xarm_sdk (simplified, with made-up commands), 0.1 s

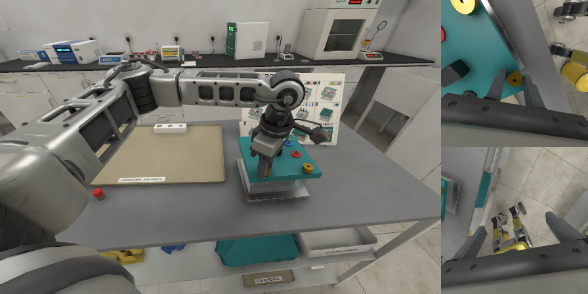R 330 -249 360, 0 0 -100, -29 -96 0, 110. L 441 97 135, 0 1 -100, -99 12 0, 33. Base. Camera 114 43 454, 68 39 -62, 50 -86 0
right.set_servo_cartesian([330.2, -249.4, 360.1, -179.9, -0.1, -17.0])
right.set_gripper_position(850)
left.set_servo_cartesian([440.7, 97.2, 135.0, 179.9, 0.6, -96.8])
left.set_gripper_position(254)
base.move(0.0, 0.0, 0.0)

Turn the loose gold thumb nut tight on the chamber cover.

right.set_servo_cartesian([330.3, -249.4, 359.9, -180.0, -0.1, -17.0])
left.set_servo_cartesian([440.7, 97.2, 134.9, 179.9, 0.6, -68.8])
